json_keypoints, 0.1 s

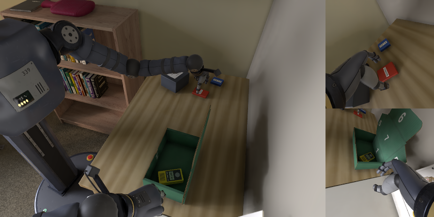R 578 -80 908, -7 4 -100, 51 86 0, 36, tips 15 21 125, 24 73 125, 6 72 125, -10 40 66, -21 39 59. L 525 587 834, 0 0 -100, -7 -100 0, 78, tips 15 0 124, 24 -93 125, 6 -93 125, -10 -40 66, -21 -40 59. Base. Camera 718 -240 1505, -32 63 -71, 89 45 -1
{"right": {"points": [586.8, -85.1, 1027.2, 563.8, -104.1, 907.6, 592.5, -55.7, 907.7], "thumb": [15.0, 21.4, 124.8], "index": [24.1, 72.9, 124.8], "middle": [6.4, 72.5, 125.4], "ring": [-9.6, 40.0, 66.0], "little": [-21.4, 39.4, 59.2]}, "left": {"points": [525.5, 586.9, 954.4, 522.1, 538.1, 834.3, 528.5, 636.2, 834.5], "thumb": [15.3, 0.0, 124.2], "index": [23.6, -93.3, 125.5], "middle": [6.5, -93.5, 125.0], "ring": [-10.0, -40.4, 66.3], "little": [-21.1, -39.6, 59.2]}, "base": [0.0, 0.0, 0.000]}

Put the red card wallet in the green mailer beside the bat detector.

{"right": {"points": [587.0, -84.9, 1027.1, 563.9, -104.1, 907.5, 592.7, -55.3, 907.5], "thumb": [15.1, 21.4, 124.9], "index": [24.0, 73.6, 124.7], "middle": [6.2, 72.3, 125.6], "ring": [-9.6, 40.1, 65.8], "little": [-21.3, 39.4, 59.3]}, "left": {"points": [525.6, 586.9, 949.0, 522.2, 538.8, 828.8, 528.5, 635.6, 829.1], "thumb": [15.3, -2.6, 124.2], "index": [23.6, -91.3, 125.5], "middle": [6.4, -91.1, 125.0], "little": [-20.8, -39.6, 59.3]}}
